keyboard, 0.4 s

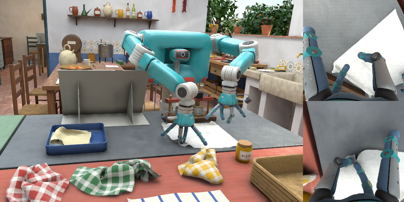R 148 439 997, -1 100 0, 44 0 90, 4, tips 0 -8 122, 92 0 112, 0 10 123, -96 0 109. L 362 384 1138, 1 100 0, 25 0 -97, 32, tips 0 23 123, 97 0 108, 0 -23 123, -96 0 108. Base. Camera 452, 1 26 96, 100 -4 0

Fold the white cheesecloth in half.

R> x4 thumb 0 5 0 middle 0 -6 1
